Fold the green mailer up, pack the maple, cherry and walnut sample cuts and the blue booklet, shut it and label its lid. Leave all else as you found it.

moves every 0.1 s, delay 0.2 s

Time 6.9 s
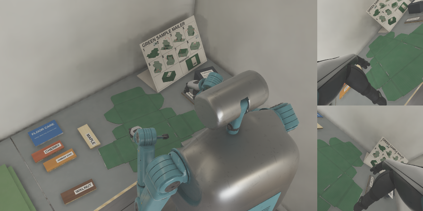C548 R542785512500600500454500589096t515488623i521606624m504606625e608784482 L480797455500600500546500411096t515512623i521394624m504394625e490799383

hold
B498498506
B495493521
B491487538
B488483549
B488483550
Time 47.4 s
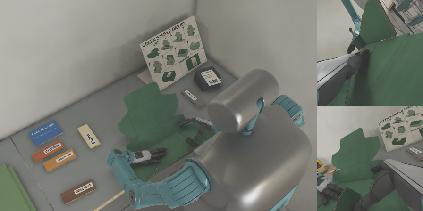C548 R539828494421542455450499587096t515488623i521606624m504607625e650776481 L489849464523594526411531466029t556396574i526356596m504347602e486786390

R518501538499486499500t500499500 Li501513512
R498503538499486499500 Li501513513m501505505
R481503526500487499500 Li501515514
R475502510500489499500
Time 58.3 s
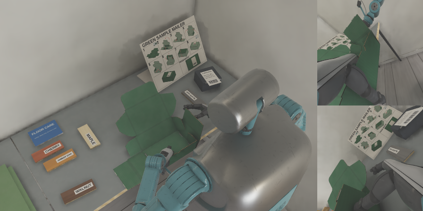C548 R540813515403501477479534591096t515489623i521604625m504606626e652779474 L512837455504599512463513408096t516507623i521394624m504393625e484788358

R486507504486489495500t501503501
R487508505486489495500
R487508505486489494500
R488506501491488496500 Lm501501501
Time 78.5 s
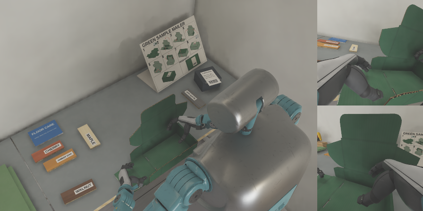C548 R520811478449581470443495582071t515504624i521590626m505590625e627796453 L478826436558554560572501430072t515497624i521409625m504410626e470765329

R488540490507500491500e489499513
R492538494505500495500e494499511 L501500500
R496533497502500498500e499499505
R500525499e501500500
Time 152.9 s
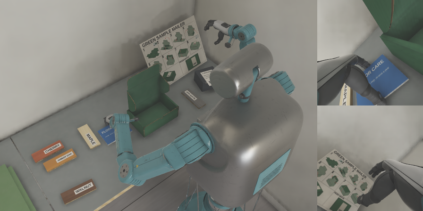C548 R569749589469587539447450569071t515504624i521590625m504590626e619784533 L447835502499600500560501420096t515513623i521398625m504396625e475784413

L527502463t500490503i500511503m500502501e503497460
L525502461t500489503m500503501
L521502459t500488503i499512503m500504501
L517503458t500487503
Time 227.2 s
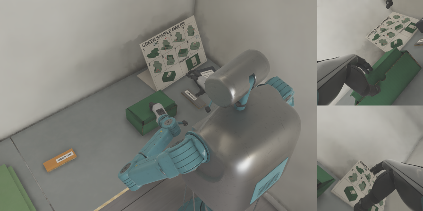C548 R545791542454567559459426553096t515488623i521605625m504607625e651783511 L499814511480589541539546420050t515484624i522419626m504420625e475787411

L501509499
Lm500503500
Lm500503499
hold
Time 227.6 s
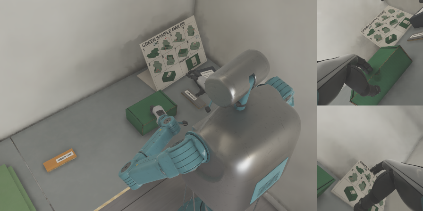C548 R545791542454567559459426553096t515488623i521605625m504607625e651783511 L500818510483593534540538417050t515485624i522420626m504420625e476787412

Lm500503499
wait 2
L498488501499501500500t500497500i500503500m500502501
L496478502499503500500t500495500i500509500m500507501
L491479504497508500500i500505500m500504501
L486487506495513500500t500496500i500506499m500504500e476477502
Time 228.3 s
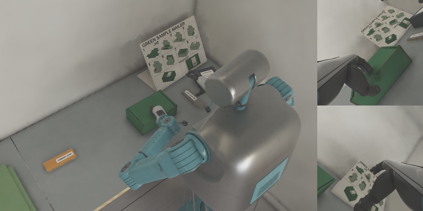C548 R545791542454567559459426553096t515488623i521605625m504607625e651783511 L500817510484593533540537416047t515484624i522421626m504423624e475786412

L482491508493516500500t500496500i500504500m500504500e473472502
L481492509493517500500t500496500m500503500e476471502
L481492509493517500500i500502500m500501500e479471502
L482493508493516500500t501490498i499507498m500503499e481471503
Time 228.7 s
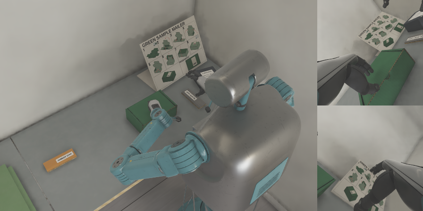C548 R545791542454567559459426553096t515488623i521605625m504607625e651783512 L495810512488595529525531408035t515479624i521429625m504429625e467778414

L482493508493516500500t500499500i499500500m500501500
L481493508493517499500i500498500
L481492509494517499500m500499501
L482492508494517500500
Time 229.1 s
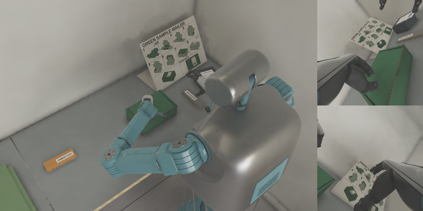C548 R545791542454567559459425553096t515488623i521605625m504607625e651783511 L487808515494597521502522402024t516472624i521434625m504432625e459765415

L482493508493517500500
L482493509493517500500
L482492509493517500500
L483493508493517500500
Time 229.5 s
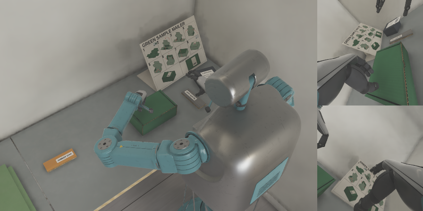C548 R545791542454567559459425553096t515488623i521605625m504607625e651783511 L479804519498599513478512403030t515475624i521431625m504431626e455754420

L483492509493517500500
L484493508494516500500
L491495505496510500500
L497499502
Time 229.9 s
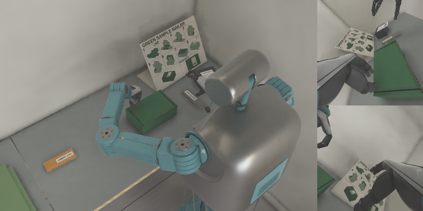C548 R545791542454567559459426553096t515488623i521605625m504607625e651783511 L472801522500600503455503411030t515475624i521431625m504431626e457749429

L500500500500501501500
hold
hold
hold
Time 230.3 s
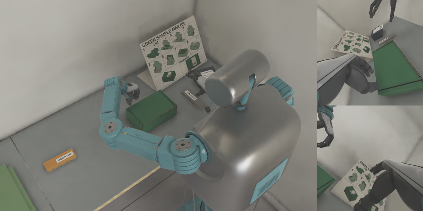C548 R545791542454567559459426553096t515488623i521605625m504607625e651783511 L470800523500600500447500415030t515475624i521431625m504431626e459748434

hold
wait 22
Re501507491
Re501515479
Re500518471
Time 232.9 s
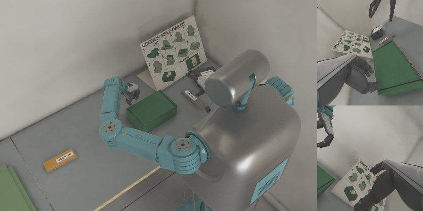C548 R545791542454567559459425553096t515488623i521605625m504607625e651783511 L470800523500600500447500415030t515475624i521431625m504431626e459748434

Re498518468
Re496517467
Re497512476
hold
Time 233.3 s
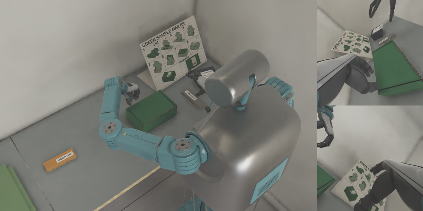C548 R545791542454567558459426553096t515488623i521605625m504607625e650790501 L470800523500600500447500415030t515475624i521431625m504431626e459748434

hold
hold
hold
R515504509499504500500
R530508519499508501500
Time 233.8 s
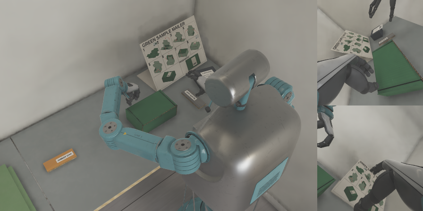C548 R545791542454567559459425553096t515488623i521605625m504607625e649793495 L470800523500600500447500415030t515475624i521431625m504431626e459748434

R537509523499510502500
R537509523499510502500
R536509523499510502500 L499500500
R536509524499510502500e517490493
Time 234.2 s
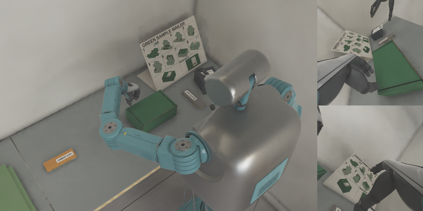C548 R558794550459567562466426558096t515488623i521605625m504607625e656790492 L470800523500600500447500415030t515475624i521431625m504431626e459748434

R536510523499510502500e516490494
R536510523499511502500e513492493
R536509523499511502500
R534508522499510502500
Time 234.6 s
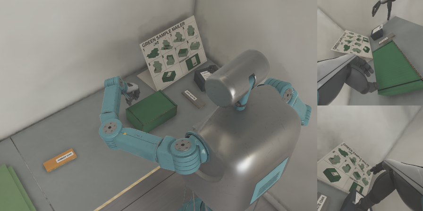C548 R573798560466567566477426563096t515488623i521605625m504607625e664785489 L469800523500600500447500415030t515475624i521431625m504431626e459748434

R521506514
R508502505
R501500500500501499500
hold
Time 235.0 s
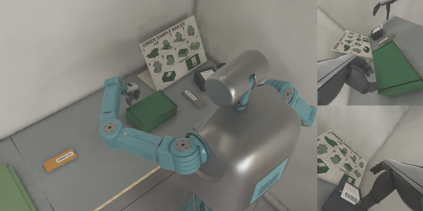C548 R585801567471567569486426566096t515488623i521605625m504607625e668783486 L469800523500600500447500415030t515475624i521431625m504431626e459748434

hold
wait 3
Ri499501499m500491500
Ri497501499m500470494
Ri496501499m501447474
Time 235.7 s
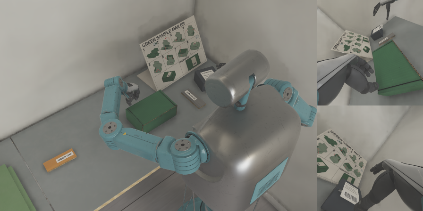C548 R585801567473567569486426566096t515488623i521605625m504607625e668783486 L469800523500600500447500415030t515475624i521431625m504431626e459748434

Ri496503499m502450454
Rm502472458
hold
hold
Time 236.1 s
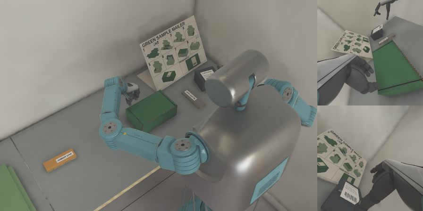C548 R585801567473567569486426566074t515488623i517602625m505552598e668783486 L469800523500600500447500415030t515475624i521431625m504431626e459748434

hold
hold
hold
R500511500506500503500t500504502i499494502
R501522499511500505500t500513502i499489502e486518473
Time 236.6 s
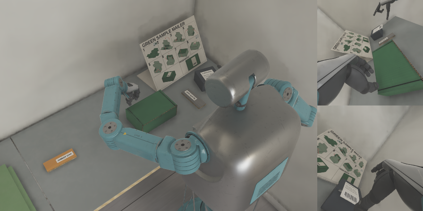C548 R585801567473567569486426566072t515488623i516605624m506544575e668783486 L469800523500600500447500415030t515475624i521431625m504431626e459748434

R501529496513500505500t500517501i500485501e483518473
R501528496512500505500t500513500i500489500
R499526498511500505500t500510499i500491499
R498522500510500504500t500511500i500489500
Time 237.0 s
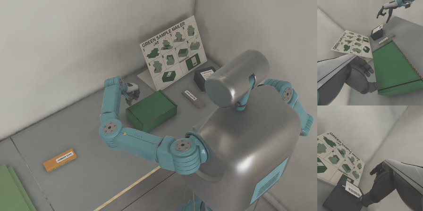C548 R585809566469555578491417555050t515502625i515591626m506544575e663788477 L469800523500600500447500415030t515475624i521431625m504431626e459748434

R497517503507499503500t500515500i500488500
R497513506504499502500t500512500i500488500
R497508508t500509500i500488500
R496505509t500508500i500488500
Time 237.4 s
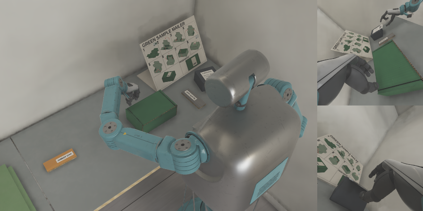C548 R584817567466543584495410544029t515517624i515578626m506544575e658792478 L469800523500600500447500415030t515475624i521431625m504431626e459748434

R496503509t500508500i500494500
R497502508t500499500
R497501508t501504499i501492498m500500499
R497501508t500501500i500498500
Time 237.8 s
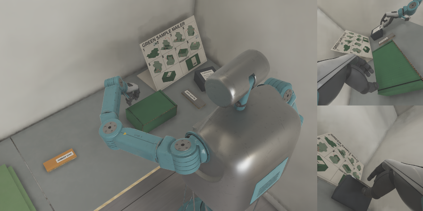C548 R583819571466542584495410543014t515527624i515566626m506544575e655793481 L469800523500600500447500415030t515475624i521431625m504431626e459748434

R496500508t500502500i500497500
R497500507t501509498i501492498m500500498
R498500505t500499500i499500500m500500501
Rt500500501i499504501
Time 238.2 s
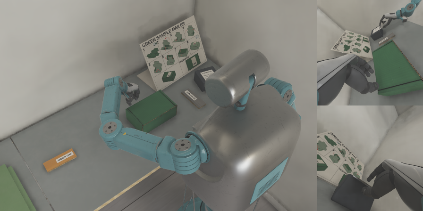C548 R581820574466542584495410543010t515528624i516562625m506544574e653794484 L469800523500600500447500415030t515475624i521431625m504431626e459748434

hold
hold
Rt500503500i500497500
Rt500506500i501494500
Rt500506500i501494500
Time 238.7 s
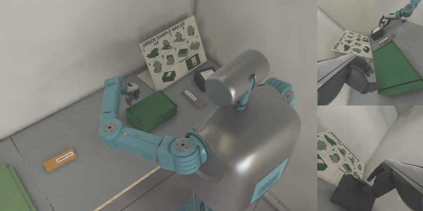C548 R581820575466542584495410543010t515529625i515564626m506544575e652794484 L469800523500600500447500415030t515475624i521431625m504431626e459748434

Rt500505500i501494500
Rt500505500i501494500
Rt500505500i501494500
Rt499505500i500495500
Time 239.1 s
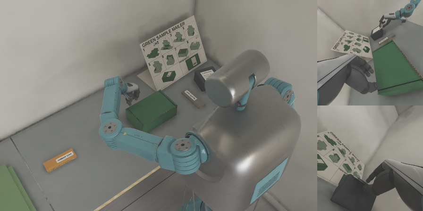C548 R581820575466542584495410543000t515535625i516557626m506544575e652794484 L469800523500600500447500415030t515475624i521431625m504431626e459748434

Rt500503499i500497499
Rt500504498i500493498m500500498
Rt501507497i501492497m500500497
Rm500500497
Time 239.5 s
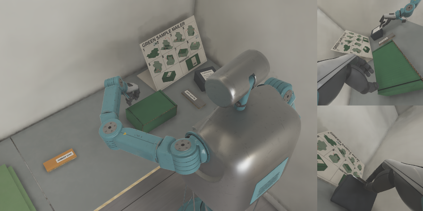C548 R581819575466542584495410543000t515539625i516553626m506544575e652794484 L469800523500600500447500415030t515475624i521431625m504431626e459748434

R500499500m500500497
R500493499t500506498m500500497
R501485499m500500497
R501477498m500500497
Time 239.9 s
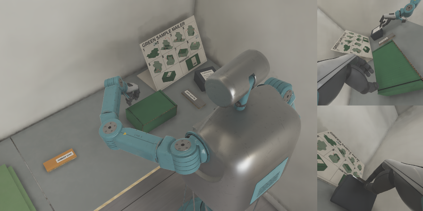C548 R581819575466542584495410543000t515540624i516553626m506544571e652794484 L469800523500600500447500415030t515475624i521431625m504431626e459748434

R501470498m500500497
R500465499
R499461499m500500497e505499491
R494462495e500501491
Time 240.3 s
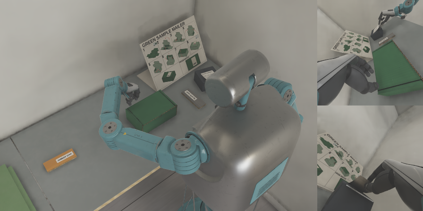C548 R581811575466543584495410544000t515540624i517551625m506544567e655793483 L469800523500600500447500415030t515475624i521431625m504431626e459748434

R486467491500499500500
R472479484500497500500
R461492478501495500500
R455498475501494500500
